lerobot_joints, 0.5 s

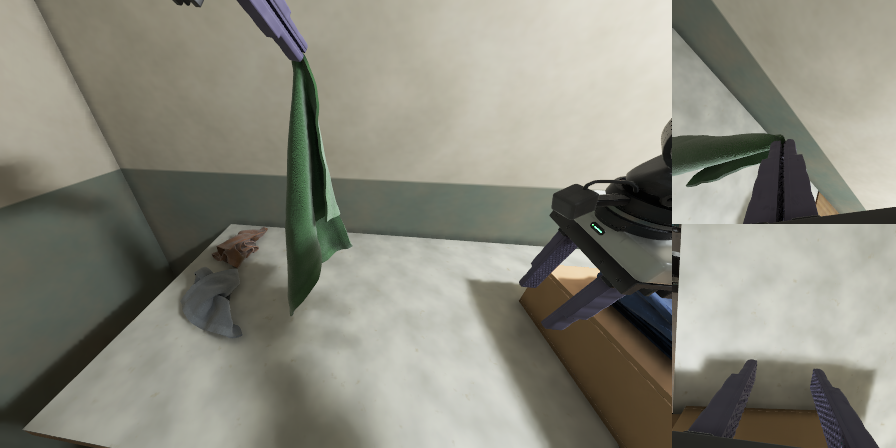R joints 127 62 -108 114 -77 91 -38, 430 -291 1071, 18 0 -98, 98 -3 18, 60. L joints 128 35 -72 85 92 -83 110, 546 107 1407, 74 -35 -57, 41 -44 80, 2. Torso joints 366. Base. Head 6 31. Camera 159 9 1358, 85 9 -52, 10 -99 0
{"right_j1.pos": 127.2, "right_j2.pos": 62.5, "right_j3.pos": -108.4, "right_j4.pos": 114.2, "right_j5.pos": -76.5, "right_j6.pos": 90.5, "right_j7.pos": -38.4, "right_grip.pos": 47, "left_j1.pos": 128.5, "left_j2.pos": 34.9, "left_j3.pos": -72.4, "left_j4.pos": 84.8, "left_j5.pos": 91.8, "left_j6.pos": -83.2, "left_j7.pos": 109.7, "left_grip.pos": 2, "t1.pos": 366.3, "forward.pos": 0.0, "left.pos": 0.0, "turn_left.pos": 0.0, "pan.pos": 5.8, "tilt.pos": 31.4}

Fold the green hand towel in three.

{"right_j1.pos": 127.2, "right_j2.pos": 62.5, "right_j3.pos": -108.4, "right_j4.pos": 114.3, "right_j5.pos": -76.6, "right_j6.pos": 90.5, "right_j7.pos": -38.4, "right_grip.pos": 47, "left_j1.pos": 127.9, "left_j2.pos": 35.4, "left_j3.pos": -71.7, "left_j4.pos": 84.6, "left_j5.pos": 92.4, "left_j6.pos": -83.0, "left_j7.pos": 115.2, "left_grip.pos": 1, "t1.pos": 366.3, "forward.pos": 0.1, "left.pos": -0.1, "turn_left.pos": 0.0, "pan.pos": 5.9, "tilt.pos": 31.5}
